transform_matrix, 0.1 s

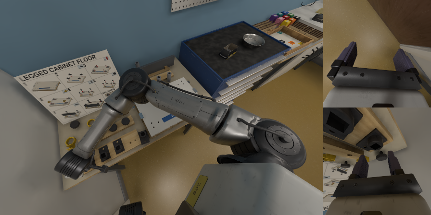R 488 174 916, 37 28 -89, -61 80 0, 51. L 78 362 393, -31 44 -84, 93 31 -19, 94. Base. Head -51 62. Camera 200 -50 1468, 30 -37 -88, -78 -63 0
right matrix: -0.704 -0.607 0.369 0.488 -0.537 0.795 0.282 0.174 -0.464 0.000 -0.886 0.916; gripper: 0.051
left matrix: -0.181 0.932 -0.313 0.078 0.845 0.310 0.435 0.362 0.503 -0.186 -0.844 0.393; gripper: 0.094
base: 0.000 0.000 0.000
head: -0.893 1.081

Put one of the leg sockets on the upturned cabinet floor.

right matrix: -0.705 -0.606 0.369 0.488 -0.537 0.795 0.282 0.174 -0.464 0.001 -0.886 0.895
head: -0.891 1.081
